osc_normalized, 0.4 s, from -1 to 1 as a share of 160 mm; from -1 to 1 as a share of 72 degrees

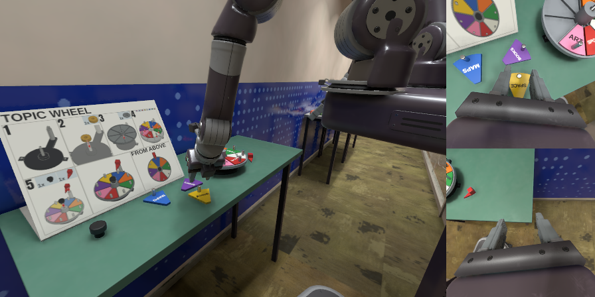R 479 -314 186, 54 31 -78, 50 -87 0, 62. L 394 345 66, 60 -13 -79, -21 -98 0, 40. Base. Camera -139 621 361, 78 -53 -32, -55 -83 3

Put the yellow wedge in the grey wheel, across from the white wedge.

[0.000, 0.000, 0.000, 0.000, 0.000, 0.000, -0.32, 0.003, -0.002, -0.031, 0.000, 0.000, 0.000, 0.15, 0.000, 0.000, 0.000]
